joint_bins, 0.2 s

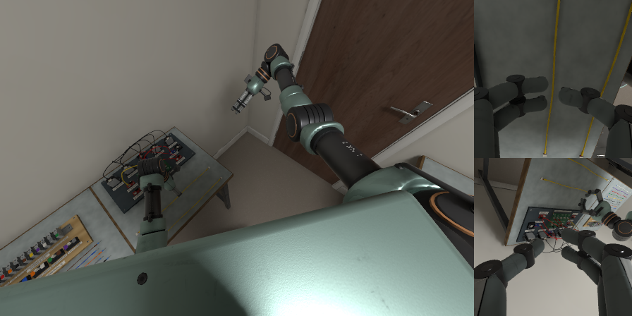R joints 62 5 34 47 -108 -145, 643 -133 330, -18 68 -71, -81 30 50, 19, tips 0 -19 146, 12 17 147, -12 17 146. L joints 3 -3 95 -3 -98 38, 435 222 78, 0 0 -100, -78 -62 0, 10, tips 0 14 129, 12 -13 130, -12 -13 130. Torso joints 889. Base. Camera 120 -16 812, 50 -11 -86, -22 -98 0

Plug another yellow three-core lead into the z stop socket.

128 128 129 128 128 128 39 128 128 128 128 128 128 128 128 128 128 128 128 128 128 128 21 128 128 128 128 128 128 128 128 128 128 128 128 128
